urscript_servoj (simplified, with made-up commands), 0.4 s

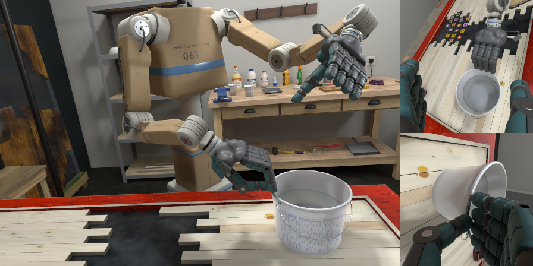R joints 6 14 96 -135 62 138, 578 -188 172, 58 49 -65, 49 42 76, 0, tips 0 -3 176, 43 20 181, 14 20 181, -14 20 181, -43 20 181. L joints 59 9 59 64 -99 -2, 652 -31 431, -5 -76 -64, -87 35 -35, 156, tips 0 97 180, 43 -93 183, 14 -93 183, -14 -93 183, -43 -93 183. Torso joints 733. Camera 1029 -767 595, -74 58 -32, 64 76 -10
right: servoj([0.1036, 0.2453, 1.6785, -2.3510, 1.0806, 2.4063])
right: rq_move(255)
right: set_thumb([0.000, -0.003, 0.176])
right: set_index([0.043, 0.020, 0.181])
right: set_middle([0.014, 0.020, 0.181])
right: set_ring([-0.014, 0.020, 0.181])
right: set_little([-0.043, 0.020, 0.181])
left: servoj([1.0223, 0.1580, 1.0258, 1.1192, -1.7244, -0.0428])
left: rq_move(0)
left: set_thumb([0.000, 0.097, 0.180])
left: set_index([0.043, -0.093, 0.183])
left: set_middle([0.014, -0.093, 0.183])
left: set_ring([-0.014, -0.093, 0.183])
left: set_little([-0.043, -0.093, 0.183])
set_torso([0.733])

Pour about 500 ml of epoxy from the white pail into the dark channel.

right: servoj([0.1039, 0.2440, 1.6764, -2.3519, 1.0786, 2.4065])
right: set_thumb([0.000, 0.009, 0.170])
right: set_index([0.043, 0.019, 0.180])
right: set_middle([0.014, 0.019, 0.181])
right: set_ring([-0.014, 0.019, 0.181])
right: set_little([-0.043, 0.019, 0.180])
left: servoj([1.0215, 0.1581, 1.0268, 1.1193, -1.7249, -0.0428])
